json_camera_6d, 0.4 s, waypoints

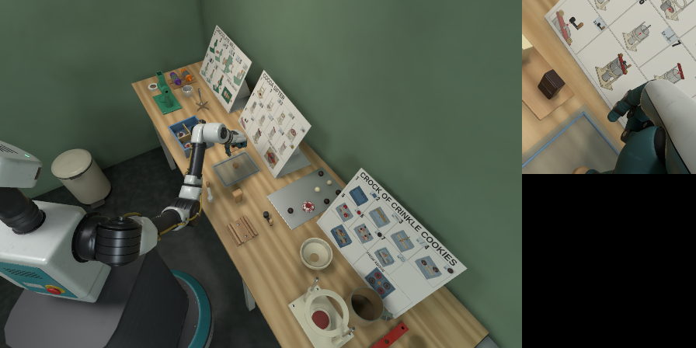R -114 -112 1295, 0 59 81, 63 -63 46, 40, tips 15 9 124, 15 84 125, 6 44 74, -10 40 66, -21 39 59. Base. Camera 1072, 0 -60 -80
{"arm": {"position": [-0.114, -0.112, 1.295], "rotation": [-0.780, -0.506, 0.368, 0.626, -0.629, 0.461], "gripper": 0.040, "thumb": [0.015, 0.009, 0.124], "index": [0.015, 0.084, 0.125], "middle": [0.006, 0.044, 0.074], "ring": [-0.010, 0.040, 0.066], "little": [-0.021, 0.039, 0.059]}, "base": [0.000, 0.000, 0.000]}

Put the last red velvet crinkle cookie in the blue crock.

{"arm": {"position": [0.021, -0.044, 1.245], "rotation": [-0.432, -0.721, 0.542, 0.902, -0.347, 0.258], "gripper": 0.040, "thumb": [0.015, 0.009, 0.124], "index": [0.015, 0.085, 0.125], "middle": [0.006, 0.043, 0.074], "ring": [-0.010, 0.040, 0.066], "little": [-0.021, 0.039, 0.059]}, "base": [0.000, 0.000, 0.000]}
